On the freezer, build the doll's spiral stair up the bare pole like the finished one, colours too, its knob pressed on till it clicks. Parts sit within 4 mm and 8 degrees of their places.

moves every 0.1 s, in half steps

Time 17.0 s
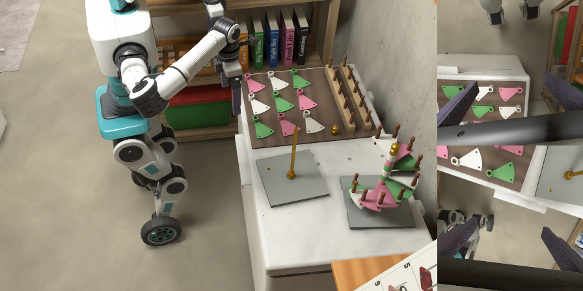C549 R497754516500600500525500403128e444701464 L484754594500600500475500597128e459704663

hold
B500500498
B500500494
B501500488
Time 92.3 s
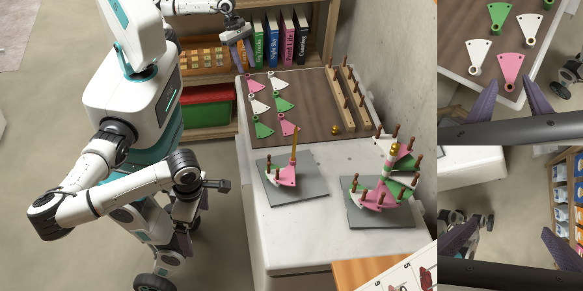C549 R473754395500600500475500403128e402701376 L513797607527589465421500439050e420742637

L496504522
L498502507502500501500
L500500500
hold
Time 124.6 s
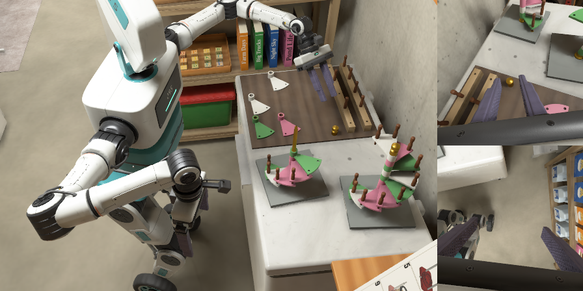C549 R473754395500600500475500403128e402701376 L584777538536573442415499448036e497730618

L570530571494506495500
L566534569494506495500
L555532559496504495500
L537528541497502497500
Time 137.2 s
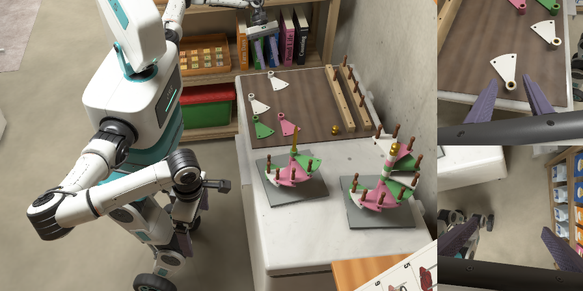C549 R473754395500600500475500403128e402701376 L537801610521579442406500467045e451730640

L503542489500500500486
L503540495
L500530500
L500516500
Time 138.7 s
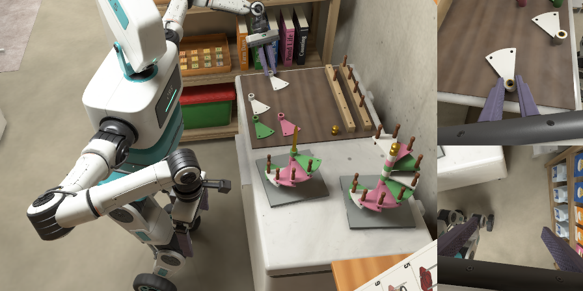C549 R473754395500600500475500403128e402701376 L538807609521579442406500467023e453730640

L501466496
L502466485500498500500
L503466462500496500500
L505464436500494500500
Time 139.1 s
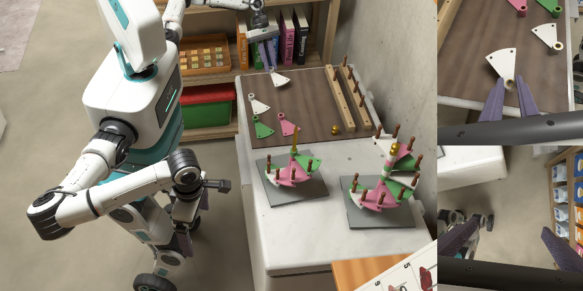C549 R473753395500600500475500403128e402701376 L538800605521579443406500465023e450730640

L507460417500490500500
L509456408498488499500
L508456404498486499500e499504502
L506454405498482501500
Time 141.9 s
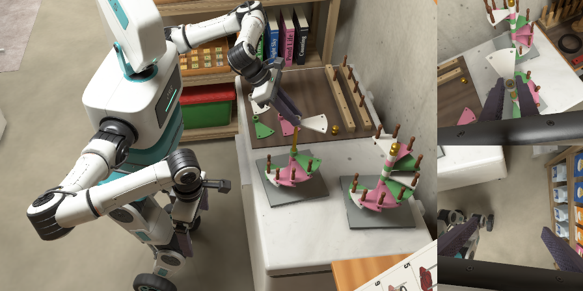C549 R473754395500600500475500403128e402701376 L546741477560579483474500404023e516706561

L500500500
hold
L500502500
L502508499
L504516501502502499500
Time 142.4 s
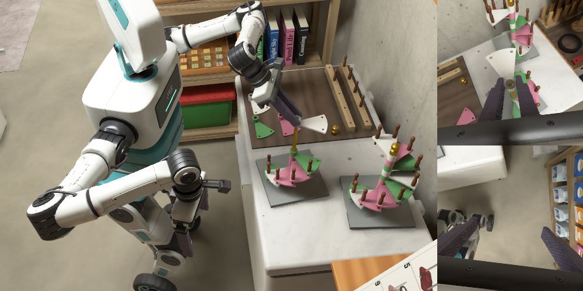C549 R473753395500600500475500403128e402701376 L546742477559579483473499404023e516706561

L502524501
L500532500
L500538500
L500548500
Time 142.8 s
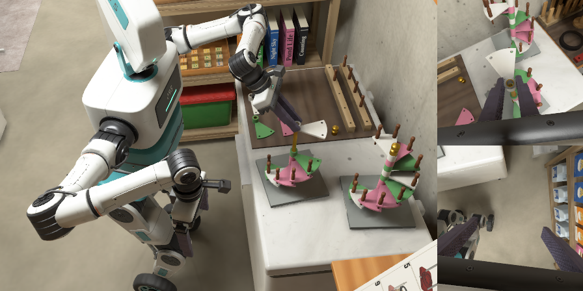C549 R473754395500600500475500403128e402701376 L547748478560579483473500404023e517710562

L500568500
L500586500
L500582500
L500564500
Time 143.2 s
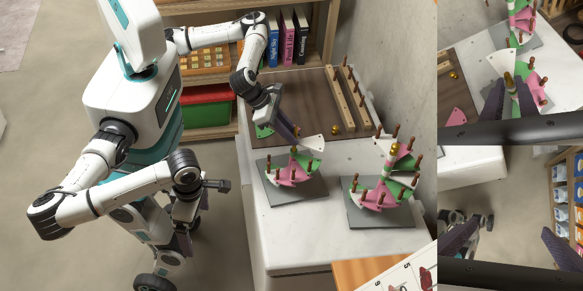C549 R473754395500600500475500403128e402701376 L547765478560578483473500404023e519718563

L500542500
L500524500501500502500
L500510500
hold
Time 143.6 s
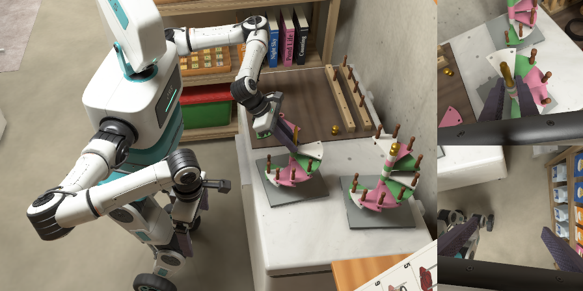C549 R473754395500600500475500403128e402701376 L547771478559579483473500404023e520721563

hold
L500500500500500500513
hold
hold
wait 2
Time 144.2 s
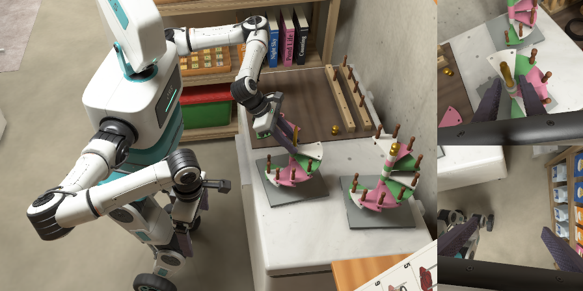C549 R473754395500600500475500403128e402701376 L547771478559579483473500404036e520721563

hold
L498498501
L492486502
L485472504
L476456505
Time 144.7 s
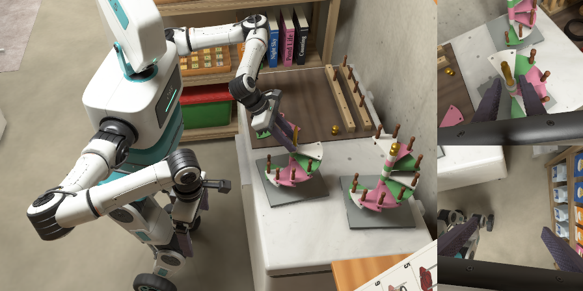C549 R473754395500600500475500403128e402701376 L545768478559579483472500404036e519720563

L472448510
L474462518500502500500
L482486530500506500500
L491504557500510500500
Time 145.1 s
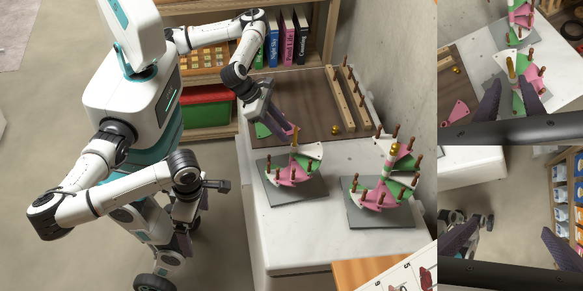C549 R473754395500600500475500403128e402701376 L540761482559579482470500404036e519716567

L501514583500512500500e488512603
L513518596500514500500
L526516599501514502500
L536512596501512502500
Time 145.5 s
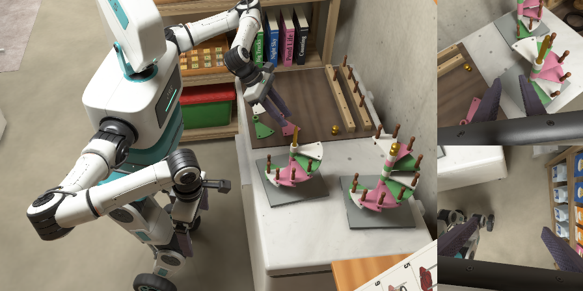C549 R473753395500600500475500403128e402701376 L542764502557579476461500408036e514721592

L542510594500510500500
L547510592500508500500
L551510591500508500500e436514587
L555510590502508499500
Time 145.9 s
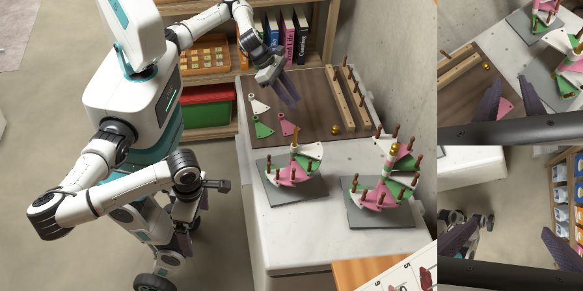C549 R473753395500600500475500403128e402701376 L553766522555579471454499411036e501726614

L555510590502508499500
L556512588500508500500
L556512588500506500500
L558514587500506500500
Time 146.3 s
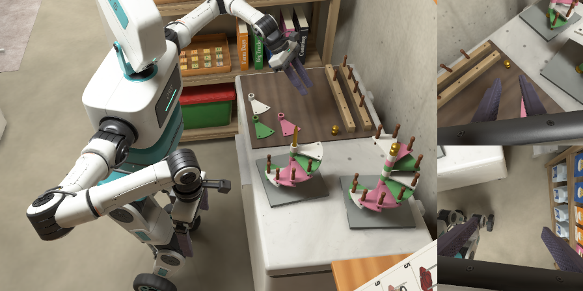C549 R473754395500600500475500403128e402701376 L565768542553579469449500414036e489729625

L558516587500506500500
L558518587502506499500
L556520586502506499500
L556522586501506498500
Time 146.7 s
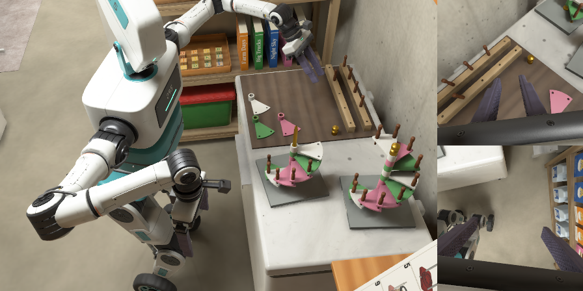C549 R473754395500600500475500403128e402701376 L578772561551579466445500416036e484730629

L556526586499506498500
L554528586500504500500
L552532585502504499500
L549536582502506499500e516502491
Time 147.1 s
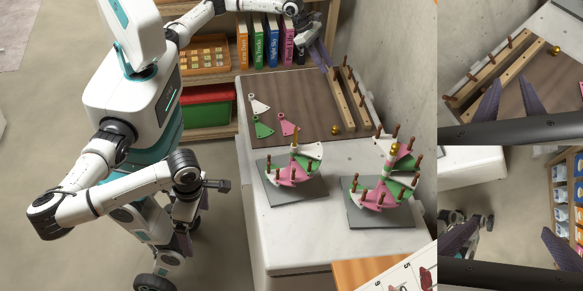C549 R473754395500600500475500403128e402701376 L590779579550579464442499419036e485732628

L544536579
L532526561501502498500
L519520538501502498500
L509510518
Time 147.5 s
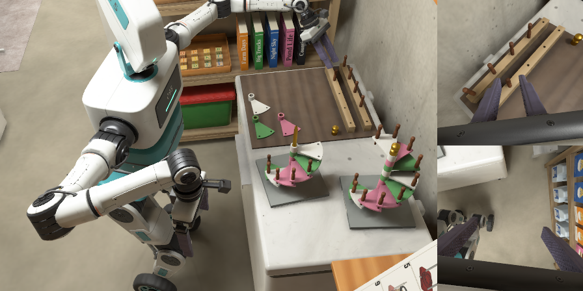C549 R473753395500600500475500403128e402701376 L597785592549579462439500420036e489733625

hold
hold
hold
L507512496500500500496
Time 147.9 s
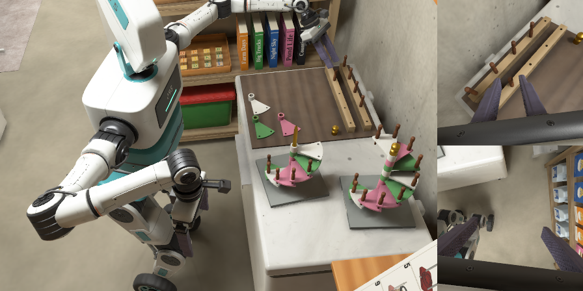C549 R473753395500600500475500403128e402701376 L597785593549579463440500420036e489734625

L514528490500500500490
L515542487
L514548490500500500488
L509546493
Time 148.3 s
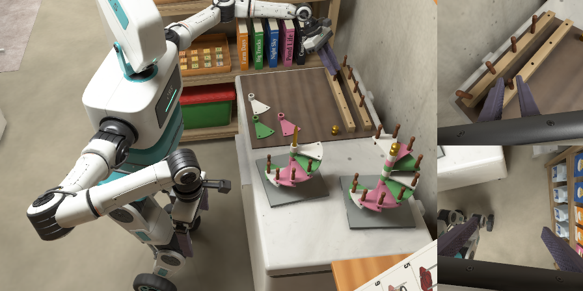C549 R473754395500600500475500403128e402701376 L600795591549579462439500421024e492736623

L503536497
L500520500
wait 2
L500500500500500500483
hold
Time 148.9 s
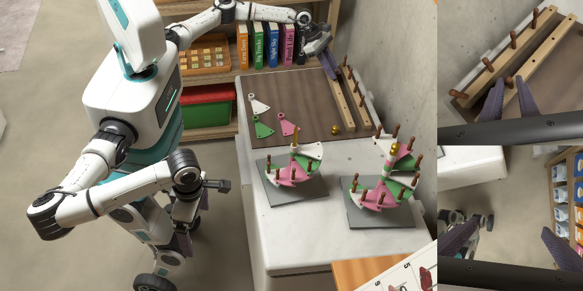C549 R473754395500600500475500403128e402701376 L601798591549579463439500421024e493738622

L500500500
hold
hold
hold
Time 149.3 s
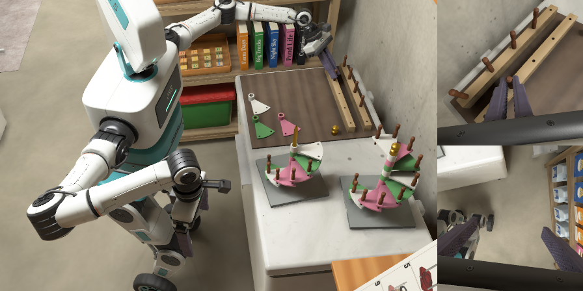C549 R473754395500600500475500403128e402701376 L601799591549579463439500420011e493738622

L500496500
L500482500
L500466500
L500452500
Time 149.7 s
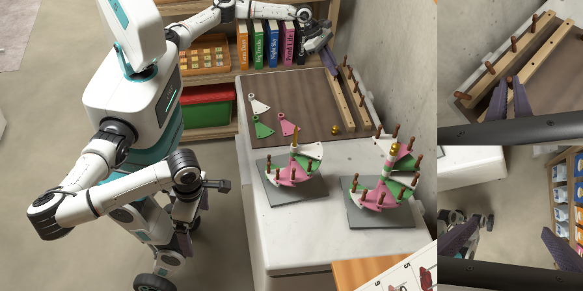C549 R473754395500600500475500403128e402701376 L601793591549579463439500421011e493737622

L499446498
L496456485501502502500
L490470465501504502500
L483474432500508500500
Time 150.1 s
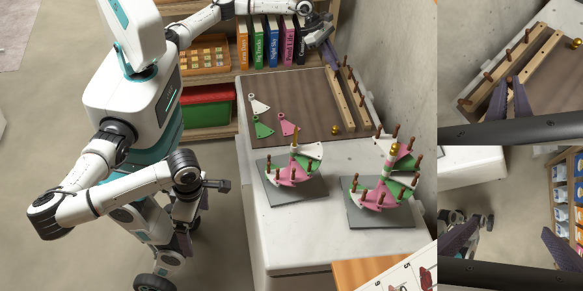C549 R473754395500600500475500403128e402701376 L599785585548579462438500422011e493734622

L476472409500510500500
L473470398500512500500
L471468394498514501500
L471468394498516501500e519486486
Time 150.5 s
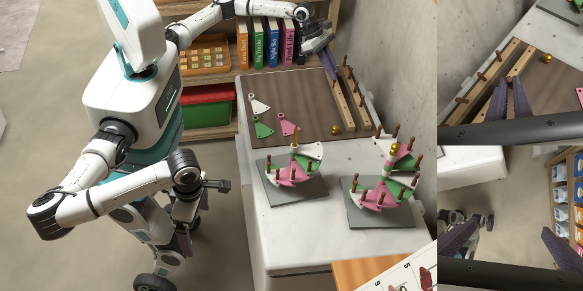C549 R473754395500600500475500403128e402701376 L593778563544579457431500428011e494732621

L471466394500518500500
L471464394500520500500
L472462396498520501500
L473462398498522501500
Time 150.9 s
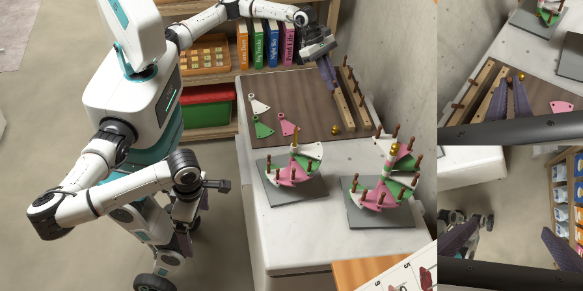C549 R473754395500600500475500403128e402701376 L587770540538579451421500439011e499730616

L470464396500522500500
L470464394500522500500
L470464394500524500500e537480448
L470468396498524501500e535480446
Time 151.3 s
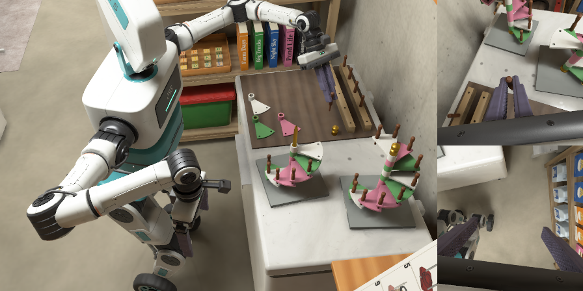C549 R473754395500600500475500403128e402701376 L580762517528579446411500454011e507726606

L468472397498522501500
L468474395500522500500
L467476393500522500500
L467480393498522501500
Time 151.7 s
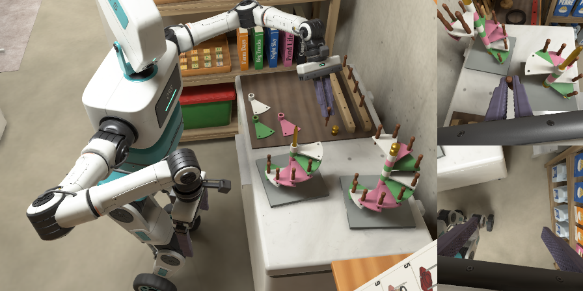C549 R473754395500600500475500403128e402701376 L572757493518579442405499469011e514723592

L465484393498520501500
L466486397500520500500
L470490404500518500500
L478500429498512501500
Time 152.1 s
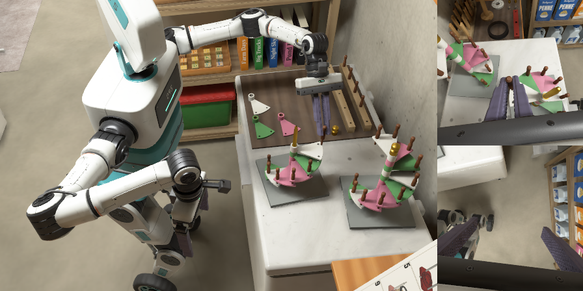C549 R473754395500600500475500403128e402700376 L565754472509579440401499483011e519721575

L486510458498506501500
L495520483
L499528496501502502500
L500520500
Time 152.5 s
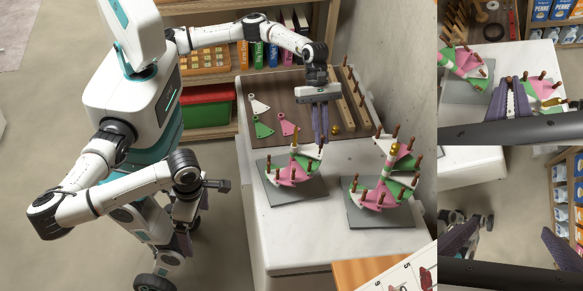C549 R473754395500600500475500403128e402701376 L564759468507579439401498485011e519723571

L500508500500500500500
L500500500
hold
L501500502500500500506
